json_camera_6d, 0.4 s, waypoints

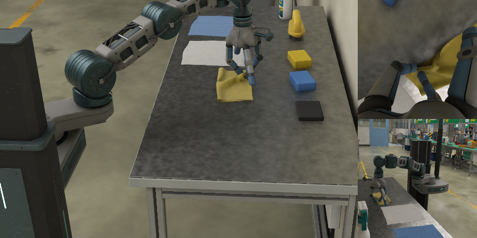R 213 -159 1938, 8 87 49, -99 12 -5, 8, tips 0 -14 157, 123 0 138, 0 13 158, -123 0 138. Camera 837, -4 -87 -49
{"arm": {"position": [0.213, -0.159, 1.938], "rotation": [0.105, 0.482, -0.870, -0.991, 0.123, -0.051], "gripper": 0.008, "thumb": [0.000, -0.014, 0.157], "index": [0.123, 0.000, 0.138], "middle": [0.000, 0.013, 0.158], "ring": [-0.123, 0.000, 0.138]}}

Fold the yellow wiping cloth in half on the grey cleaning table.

{"arm": {"position": [0.213, -0.159, 1.938], "rotation": [0.105, 0.482, -0.870, -0.991, 0.123, -0.051], "gripper": 0.000, "thumb": [0.000, -0.007, 0.158], "index": [0.124, 0.000, 0.138], "middle": [0.000, 0.005, 0.158], "ring": [-0.124, 0.000, 0.138]}}
